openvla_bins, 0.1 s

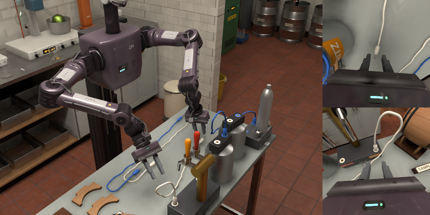R -15 263 1298, 45 88 -12, -80 35 -49, 32. L 195 119 1643, 22 78 58, -90 -7 43, 32. Base. Camera 1041, -2 -85 -52

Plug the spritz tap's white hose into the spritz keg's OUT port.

120 122 131 138 120 133 75 127 130 129 132 135 128 75 128 128 128
